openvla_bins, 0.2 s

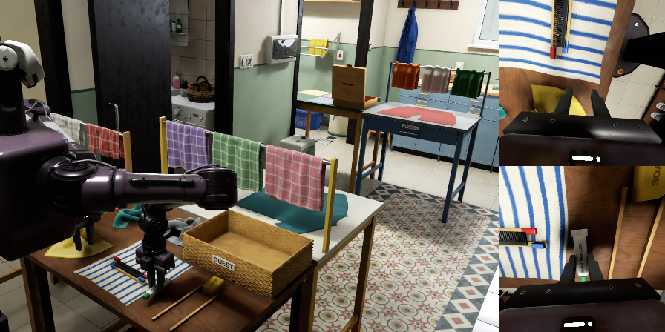R -277 358 1323, -3 94 35, 86 20 -47, 21. L -539 256 1456, -3 94 35, -54 27 -79, 35. Base. Camera 839, 3 -94 -34

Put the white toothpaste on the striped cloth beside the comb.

127 117 126 128 120 125 45 128 128 128 128 128 128 82 128 128 128
